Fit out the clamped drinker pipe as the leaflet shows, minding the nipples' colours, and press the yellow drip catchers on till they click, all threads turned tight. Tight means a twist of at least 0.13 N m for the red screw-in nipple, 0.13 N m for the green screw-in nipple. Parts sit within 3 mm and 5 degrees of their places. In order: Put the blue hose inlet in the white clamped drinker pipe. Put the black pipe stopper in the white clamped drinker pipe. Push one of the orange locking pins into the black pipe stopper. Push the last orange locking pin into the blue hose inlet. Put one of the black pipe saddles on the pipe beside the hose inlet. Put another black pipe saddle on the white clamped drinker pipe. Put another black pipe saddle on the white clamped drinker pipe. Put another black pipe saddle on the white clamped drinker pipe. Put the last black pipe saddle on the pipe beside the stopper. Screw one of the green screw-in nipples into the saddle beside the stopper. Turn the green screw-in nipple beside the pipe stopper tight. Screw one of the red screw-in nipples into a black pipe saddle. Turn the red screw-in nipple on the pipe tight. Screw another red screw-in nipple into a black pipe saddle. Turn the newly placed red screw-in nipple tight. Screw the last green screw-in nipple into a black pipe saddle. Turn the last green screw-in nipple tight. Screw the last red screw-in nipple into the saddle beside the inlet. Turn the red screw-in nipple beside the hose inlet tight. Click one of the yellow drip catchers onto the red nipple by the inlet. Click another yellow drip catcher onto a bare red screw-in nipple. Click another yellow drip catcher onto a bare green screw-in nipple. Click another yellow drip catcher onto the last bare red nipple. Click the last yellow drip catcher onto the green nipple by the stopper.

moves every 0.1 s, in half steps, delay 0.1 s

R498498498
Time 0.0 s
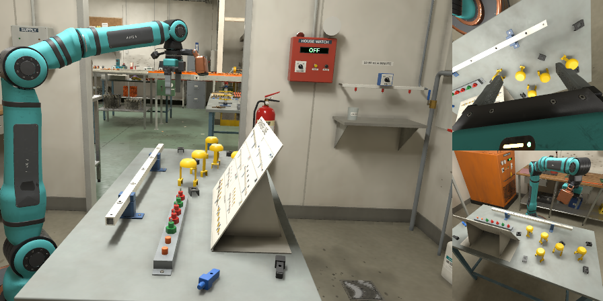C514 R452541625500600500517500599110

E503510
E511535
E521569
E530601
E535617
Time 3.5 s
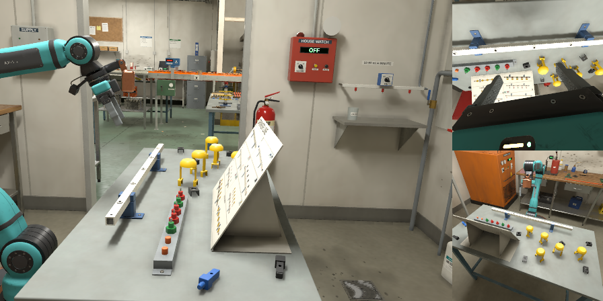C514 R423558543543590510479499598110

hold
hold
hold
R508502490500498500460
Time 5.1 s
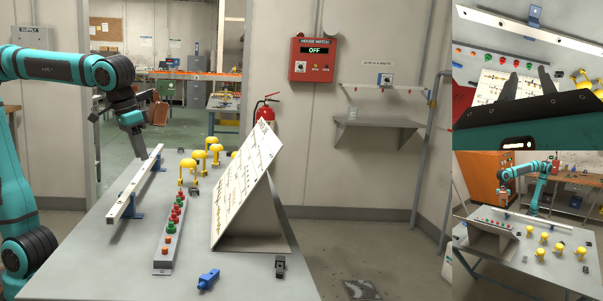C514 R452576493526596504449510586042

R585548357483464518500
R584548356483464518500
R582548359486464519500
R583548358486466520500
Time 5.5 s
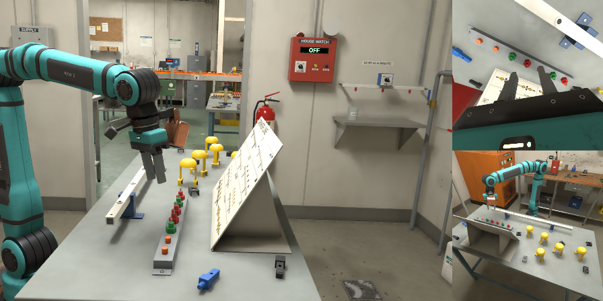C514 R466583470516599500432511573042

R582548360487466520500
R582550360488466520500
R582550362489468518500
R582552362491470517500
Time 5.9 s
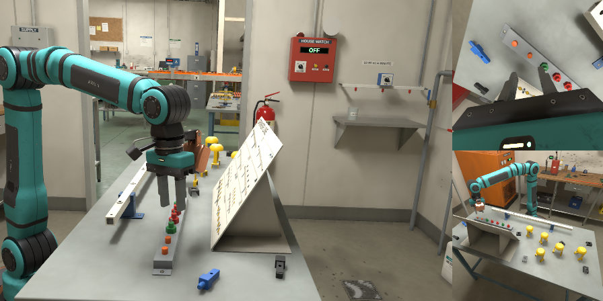C514 R480592447505600496419507558042

R582554363493474515500
R577554369494476513500
R570554382494482510500
R553548409495486507500
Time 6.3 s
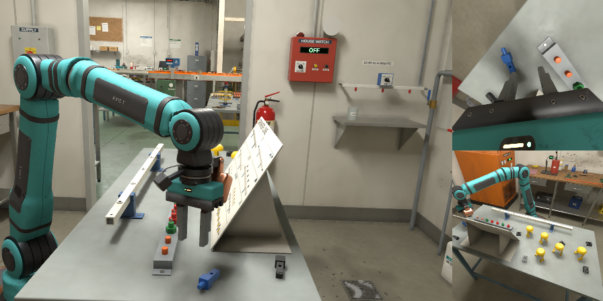C514 R493601425498600493411501546042

R536538439496492505500
R519524466
R507510486498498501500
hold
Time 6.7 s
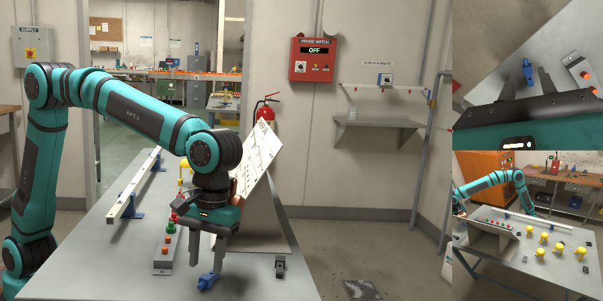C514 R498606417496600492409500542042

hold
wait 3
R498494505
hold
hold
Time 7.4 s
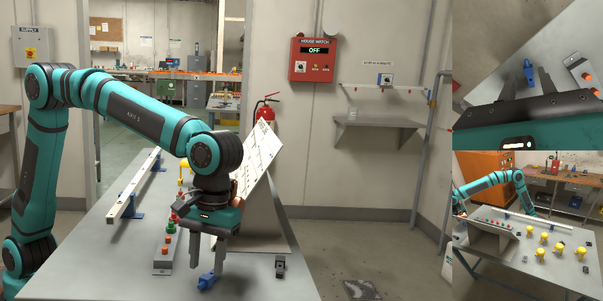C514 R497606417496600492409500542042

hold
R498498501
R498506501500502500500
R496516502
R496530502499504498500
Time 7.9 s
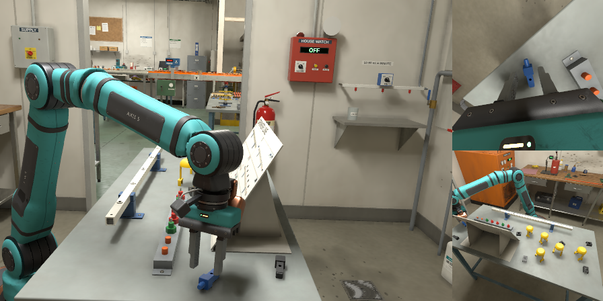C514 R497607417496600492410500543042

R496540502
R496538500
R497532499
R498516501500500500500
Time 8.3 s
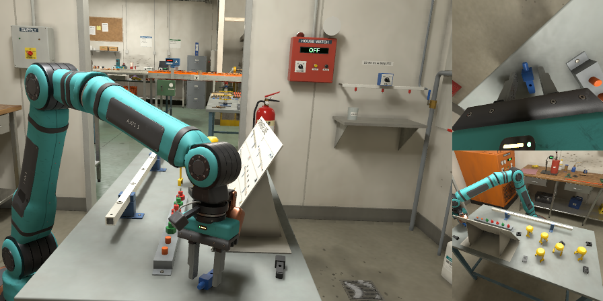C514 R497614417496600492410500544042

R498506501500500500460
R499500503500500500460
R499498503500500500473
hold
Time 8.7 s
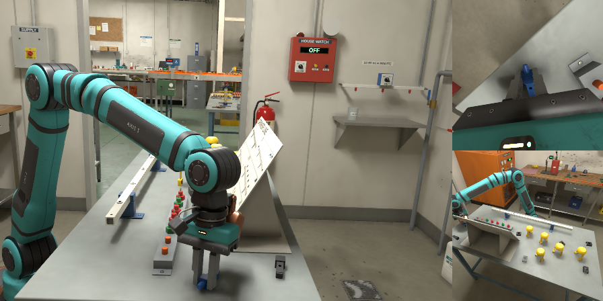C514 R497615417496600492410500544021

R499496503
R499484503
R496468506
R494452523
R485444547
R476444587
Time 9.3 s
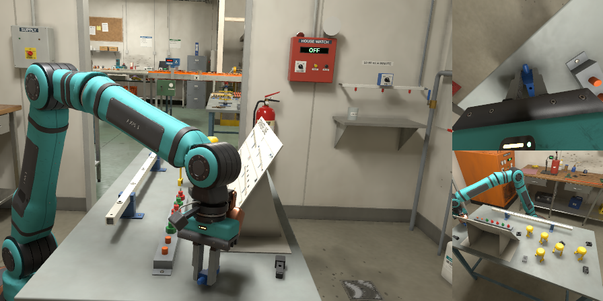C514 R497610419496600492410500544021

R467450623
R460458651
R456466664
R456472669
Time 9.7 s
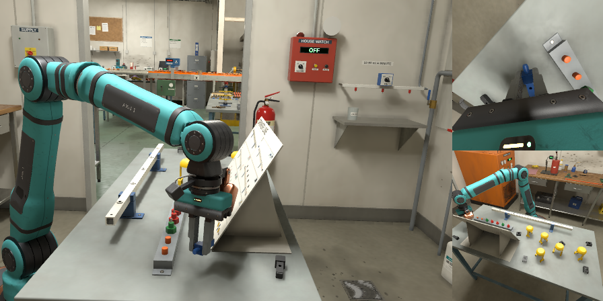C514 R492603438496600491410501544021

R455476671
R455478671502508499500
R455480671502518499500
R456480672501528497500
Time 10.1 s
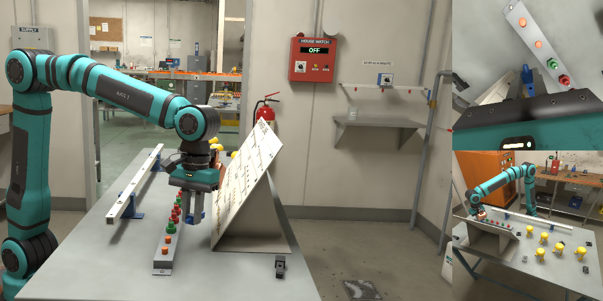C514 R485599465496600491411501545021

R458480672501536497500
R458480670501544495500
R457480672502548496500
R458478671502554496500
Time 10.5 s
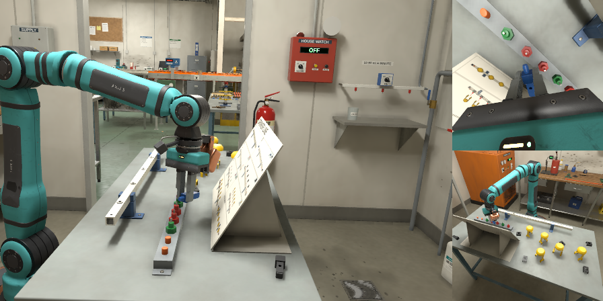C514 R478596492496600491422503562021

R457478671502558496500
R458478671501562493500
R458478672502564494500
R458476672502568494500
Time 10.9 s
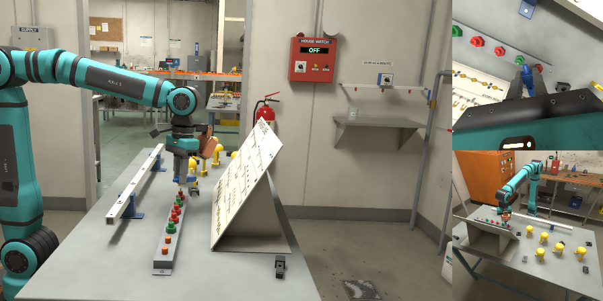C514 R471593520497600492446505584021

R460476671503570495500
R460476671503574495500
R459476672502574494500
R459474671501576494500
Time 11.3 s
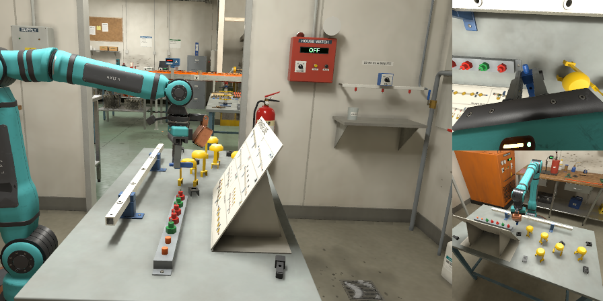C514 R465590547497600494482506598021

R459474672503578494500
R459474673504578496500
R460476674504578496500
R460476673504578497500
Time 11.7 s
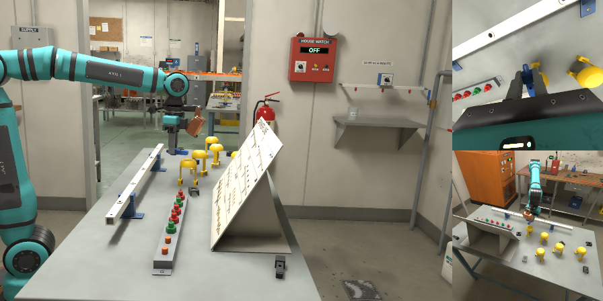C514 R458586575498600495524505597021

R459476672503578497500
R459476672503576497500
R458478673503574498500
R460480674503572498500
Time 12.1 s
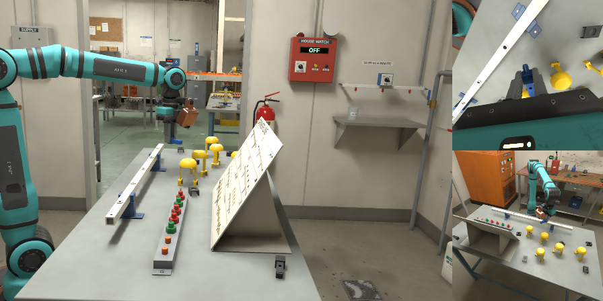C514 R452582602499600496562504578021

R459484675504570499500
R460488673504566498500
R459494673503564500500
R459504672503560499500
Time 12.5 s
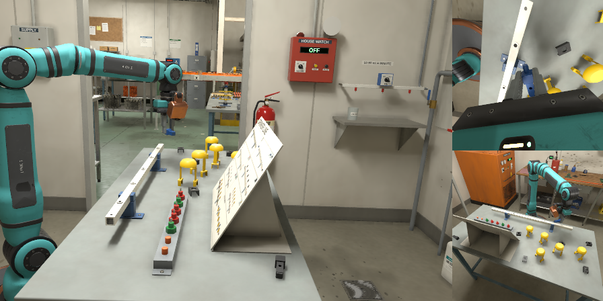C514 R446580630499600498587502549021

R459518670503556499500
R460542657503550499500
R463564635503544499500
R471586602502538499500
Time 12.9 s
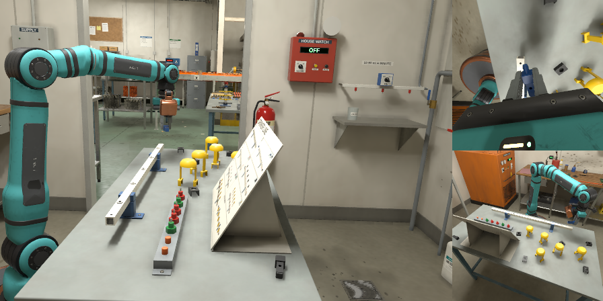C514 R439585659500600498598501518021

R477598571504530501500
R485590540502522500500
R491568517502514500500
R494540506
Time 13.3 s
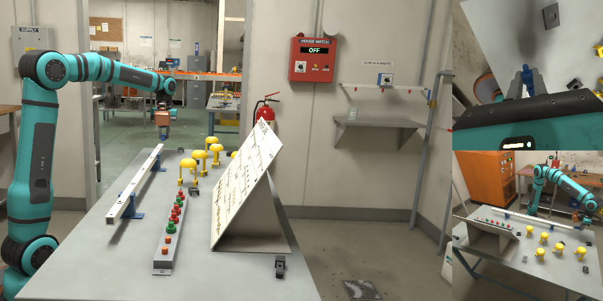C514 R436599668500600499600500504021

R496518500502504500500
hold
hold
hold
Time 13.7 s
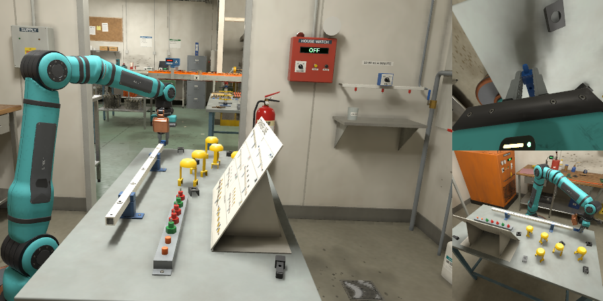C514 R436603668499600500600501502021

hold
hold
R498496498
R498496496
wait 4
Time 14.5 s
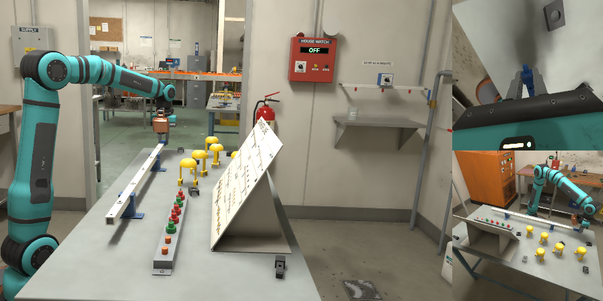C514 R436603668499600500600501502021

R496498492498500500500
R496498486496500500500
R498498482
R498496480
R498496480
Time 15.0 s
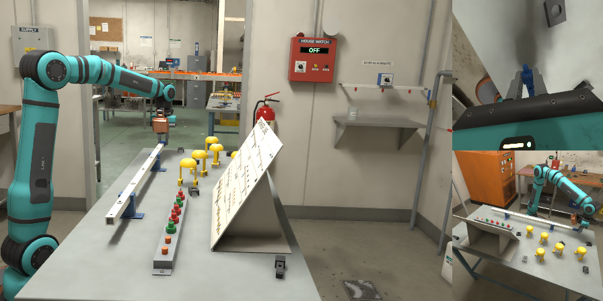C514 R436603666499600498600501502021

R498496480
R498498486
hold
hold
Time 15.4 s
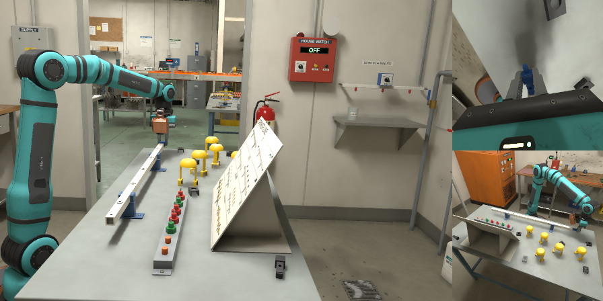C514 R436603663499600498600501502021

hold
R498496486
R498496474
R499496462
R499496458
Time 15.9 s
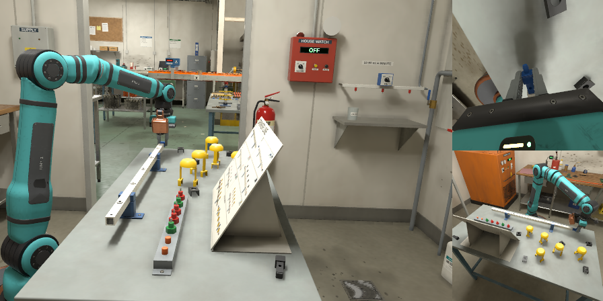C514 R436603661499600498600501502021

R499498464
R498498470
hold
R498498490
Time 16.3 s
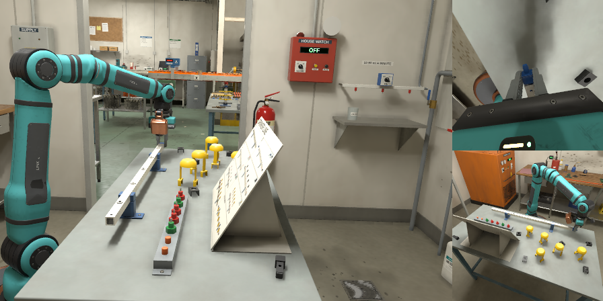C514 R436603656499600499600501502021

R498498494498500500500
hold
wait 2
R498498494498500500521
hold
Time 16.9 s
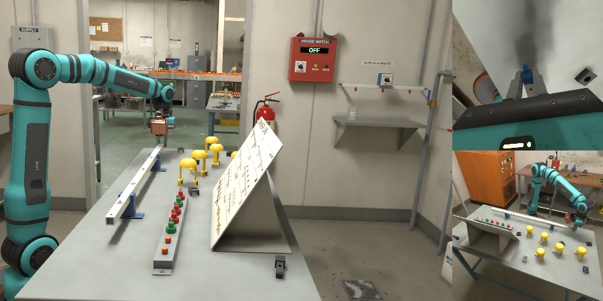C514 R436603655499600499600501502021

hold
hold
hold
hold
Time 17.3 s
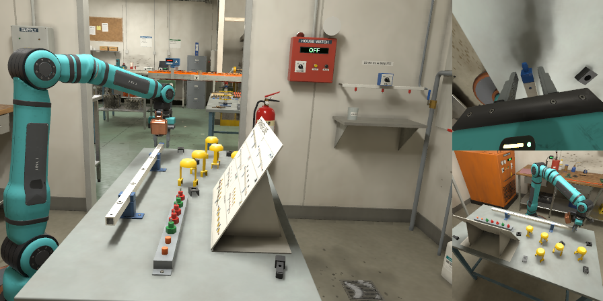C514 R436603655499600498600501502042

R498488498
R498476498
R498462494
R500454488
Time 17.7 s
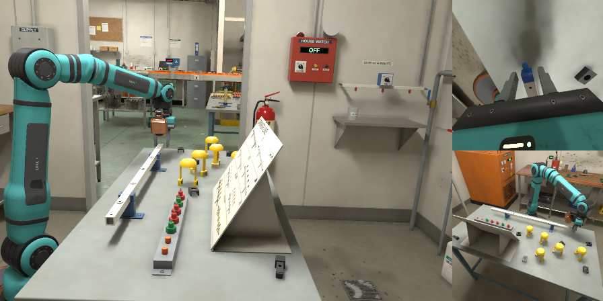C514 R436601655499600498600501502042

R505456462502502498500
R509462428
R518472390504504498500
R521480360504506498500
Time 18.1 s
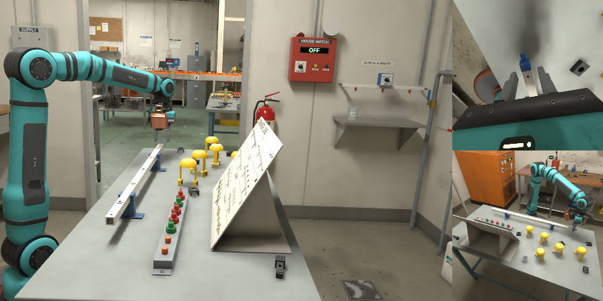C514 R437595648500600499600500501042

R527488342506508498500
R528492334506508498500
R530496332506508498500
R532498331506510498500
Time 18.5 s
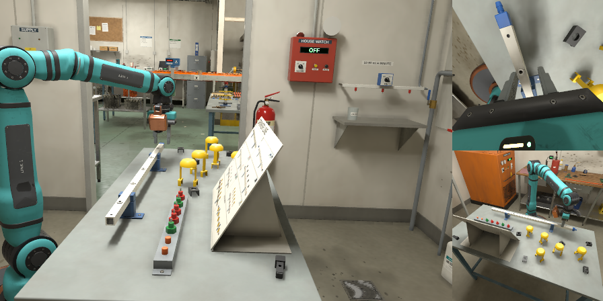C514 R442593623500600503600500497042

R534500331506510498500
R536500330506510496500
R535500331506512496500
R537502331508512495500
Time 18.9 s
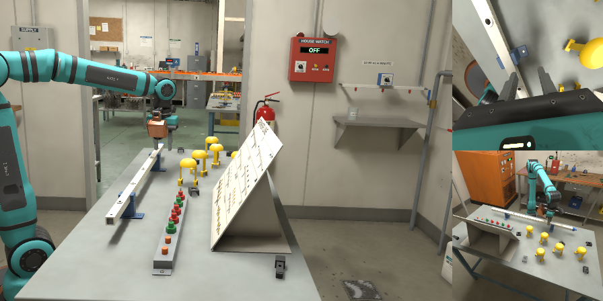C514 R448593596502600507600499492042

R539502332508512497500
R539502331508512497500
R541502331508512499500
R543500332508512499500
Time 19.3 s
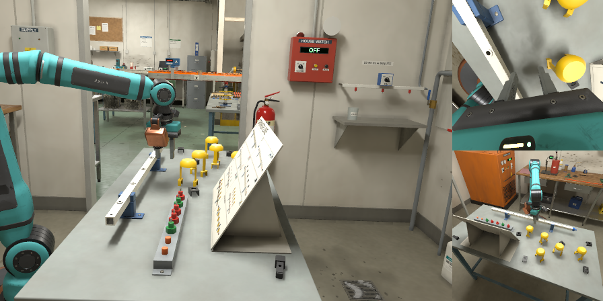C514 R454594569503599512599498485042

R544500333506512499500
R545500333506512497500
R547500334506510499500
R549500334506510499500
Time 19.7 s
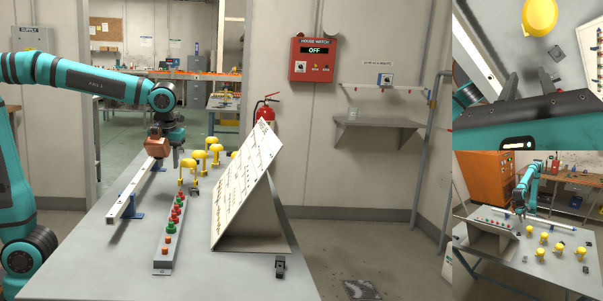C514 R461594543505598517598499478042

R550500333506510499500
R552500333506510499500
R554498333506508499500
R557498335504508499500
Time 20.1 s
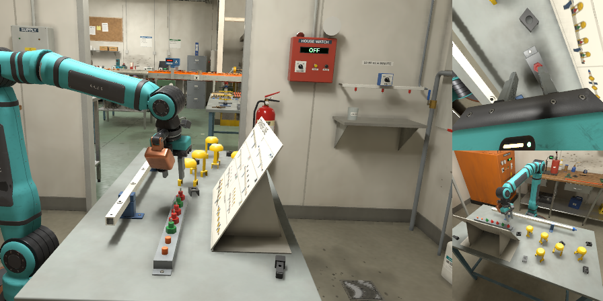C514 R469594516506598521596499473042

R560496338502506499500
R563496338502504499500
R568494337
R572494340500502500500
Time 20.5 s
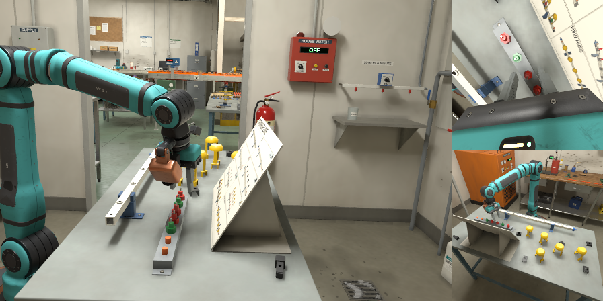C514 R480594487507597523595500470042

R577494342
R579494345
R586492349
R594492355
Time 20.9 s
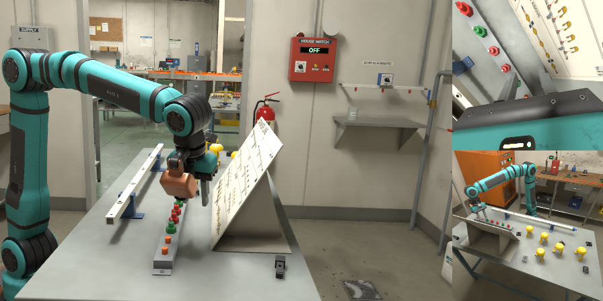C514 R493593462507597523595500470042

R604490364
R616492375
R627496397
R637504423
